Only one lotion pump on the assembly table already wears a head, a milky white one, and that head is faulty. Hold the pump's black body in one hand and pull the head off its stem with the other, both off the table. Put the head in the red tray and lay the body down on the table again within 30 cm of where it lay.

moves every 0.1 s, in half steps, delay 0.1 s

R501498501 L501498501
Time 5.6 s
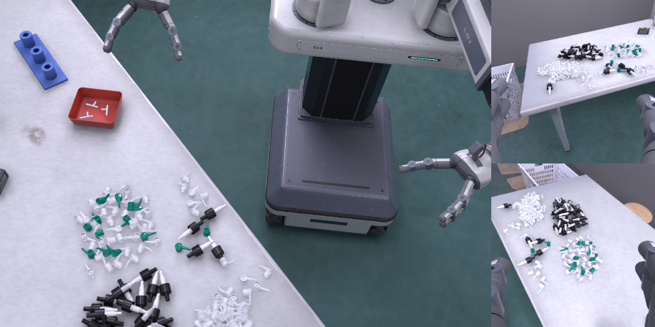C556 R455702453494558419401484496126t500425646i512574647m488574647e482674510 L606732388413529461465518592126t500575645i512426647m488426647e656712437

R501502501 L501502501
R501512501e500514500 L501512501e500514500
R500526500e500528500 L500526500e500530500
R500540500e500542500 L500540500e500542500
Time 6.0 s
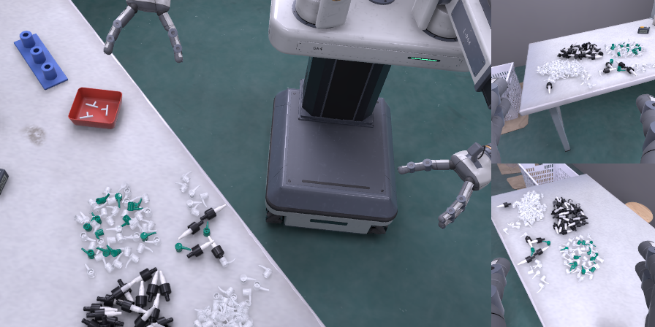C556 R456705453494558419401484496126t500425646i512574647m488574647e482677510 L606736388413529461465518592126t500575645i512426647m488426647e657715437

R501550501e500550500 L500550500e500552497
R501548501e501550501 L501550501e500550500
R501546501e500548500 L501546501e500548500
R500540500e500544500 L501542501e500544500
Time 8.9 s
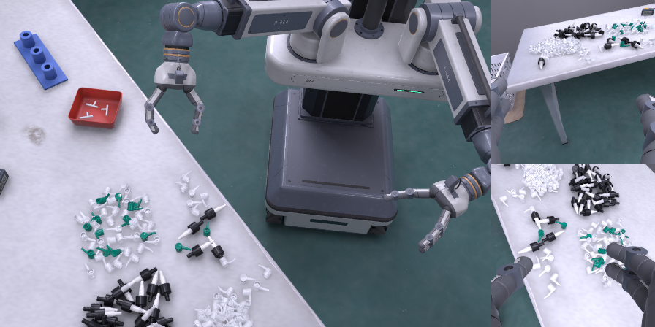C556 R472743429497572430404479483069t500452646i512538647m488538647e495706484 L606765388413529461465518592126t500575645i512426647m488426647e657744437

R543516442514492505500t500509500i500495500m500495500
R542516441514492505500t500510500i500496500m500496500
R540518442513492506500t500503500i500499500m500499500
R542516441513492506500t500509498i500491498m500491498
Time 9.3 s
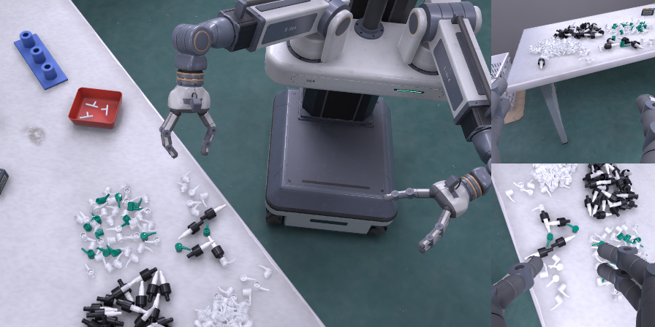C556 R480746418497578437406477476054t500461646i512532647m488532647e499706473 L606765388413529461465518592126t500575645i512426647m488426647e657744437

R540518442514492505500t500504500i500498500m500498500
R540520442516492506500t500503500i500498500m500498500
R539524444516492506500t500502501i500503501m500503501
R539526444513492506500i500502500m500502500
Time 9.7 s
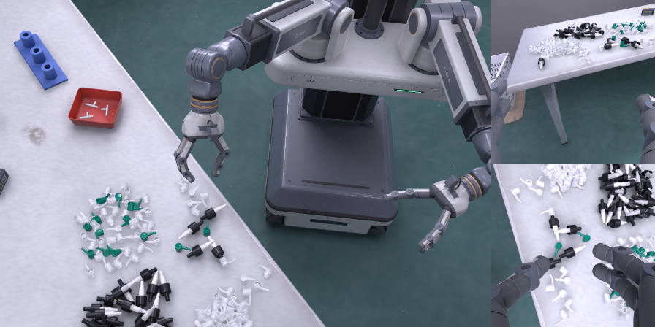C556 R488751406497584446409476467044t500467645i512528646m488528646e505706458 L606765388413529461465518592126t500575645i512426647m488426647e657744437

R536530444513492506500t500501500
R535534445514492505500
R531538447514492505500
R527542452514492505500
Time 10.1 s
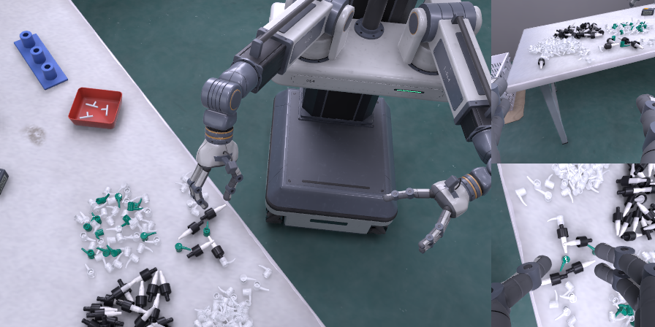C556 R496758394496589455412476459044t500469646i512530647m488530647e511709443 L606765388413529461465518592126t500575645i512426647m488426647e657744437

R523548456513492506500
R522550460513494506500
R516550466510496504500
R510548474506496502500
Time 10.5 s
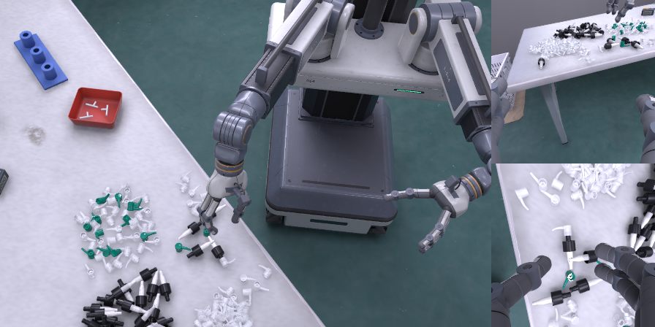C556 R501769385494593465415477452044t500469646i512530647m488530647e515715429 L606765388413529461465518592126t500575645i512426647m488426647e657744437

R505540483503496503500
R502530489503498503500
R501520493
R500514497
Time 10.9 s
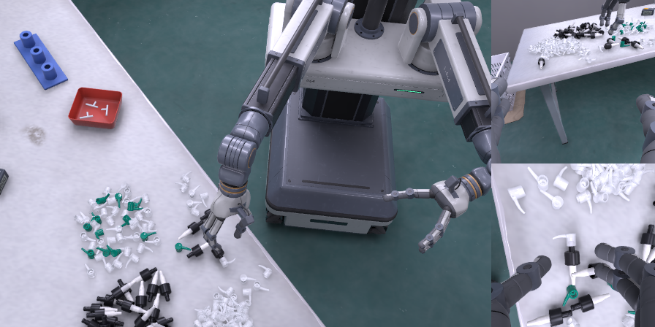C556 R503778380493595468417477449044t500469646i512530647m488530647e516722423 L606765388413529461465518592126t500575645i512426647m488426647e657744437

hold
hold
hold
hold
hold
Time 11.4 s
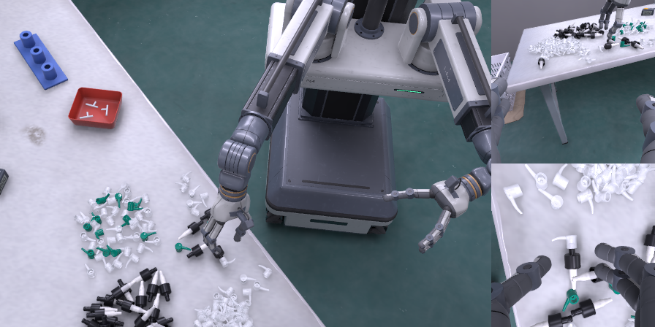C556 R503780380493595468417477450044t500469646i512530647m488530647e516723422 L606765388413529461465518592126t500575645i512426647m488426647e657745437

R501494501
hold
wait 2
R499506499t500505500i500495500m500495500 Lt500492500i500509500m500509500
R495520493 Lt500488500i500512500m500512500
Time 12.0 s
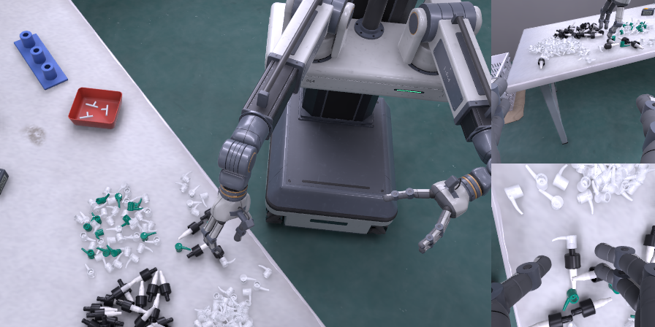C556 R503779380493595468417477450044t500469646i512530647m488530647e516723422 L606765388413529461465518592126t500575645i512426647m488426647e657745437

R495540488503500500500t500505500i500495500m500495500 Lt500489500i500511500m500511500
R495554485t500501500i500499500m500499500 Lt500492500i500501500m500501500
R495554488t500505499i500497500m500497500 Lt500500501i500501501m500501501
R497544492t500503500 Lt500503500i500503500m500503500
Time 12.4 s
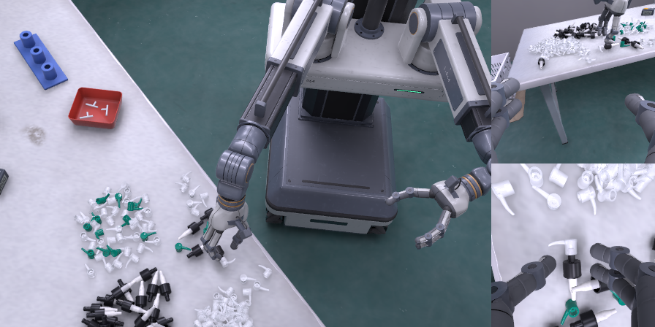C556 R502789377493595470417478449034t500474646i512525646m488525646e515732419 L606765388413529461465518592107t500561646i512437647m488437647e657745437

R498530496t500503499 Lt500500499i500503499m500503499
R499518499t500502500i500497500m500497500 Lt500497499i500503499m500503499
R500510500t500503500 Lt500495499i500502499m500502499
R500506500i500497500m500497500 Lt500497500i500502500m500502500
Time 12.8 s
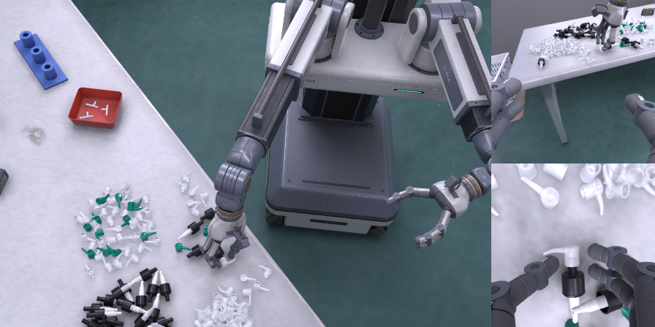C556 R501795376493595470417478449028t500477645i512522646m488522646e515736418 L606765388413529461465518592105t500562646i512440647m488440647e657745437

R501502501t500504500i500495500m500495500 Lt500499500i500501500m500501500
R501500501t500504500
Rt500504500i500495500m500495500
Rt500504500i500495500m500495500
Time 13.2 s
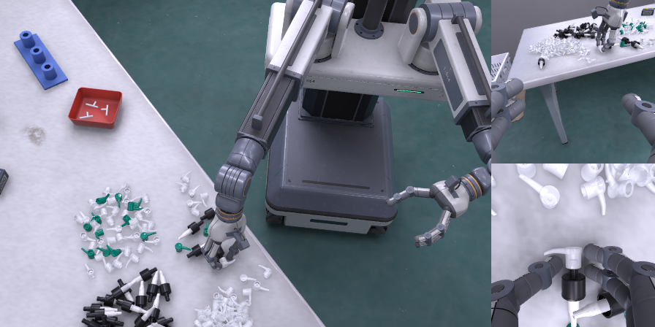C556 R501796376493595469417478449019t500482645i512518646m488518647e515737418 L606765388413529461465518592100t500560646i512442646m488442646e657745437

Rt500504500i500495500m500495500
Rt500499500i500499500m500499500
Rt500503499i500497499m500498499
R499500501t500506498i500495498m500496498
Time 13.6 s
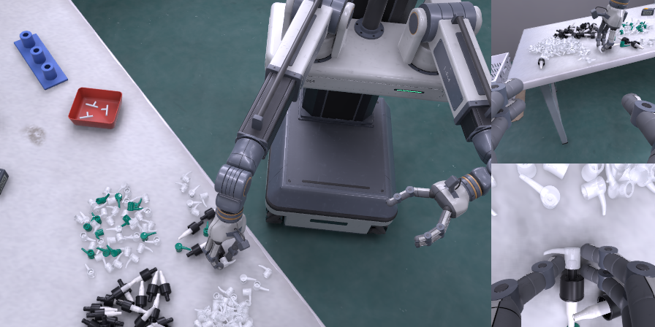C556 R501796376493595470417478449014t500484645i512515647m488515647e515737418 L606765388413529461465518592100t500560646i512442646m488442646e657745437

Rt500508497i500494497m500494497
Ri500494497m500495498
Rt500508497i500493497m500495498
Rm500495499 L500496503
